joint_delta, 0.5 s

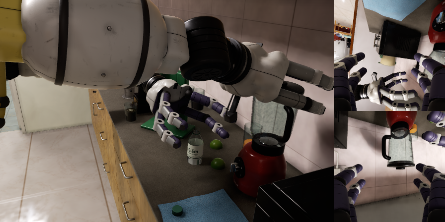R joints 122 10 -133 60 8 22 32, 1064 58 406, 57 72 -39, -78 62 0, 180, tips 30 -103 234, 29 102 235, -29 102 235, -29 -102 235. L joints 85 45 -84 109 -139 24 148, 877 51 269, 68 -70 -22, 68 71 -17, 165, tips 30 95 234, 29 -95 234, -29 -95 235, -29 95 235. Torso joints 567. Camera 890 -661 627, -15 91 -40, 99 17 1

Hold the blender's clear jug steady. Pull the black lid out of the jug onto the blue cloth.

R526500497560504460512499t500500500i500500500m500500500r500500500 L360489684505372710480500t500500500i500500500m500500500r500500500
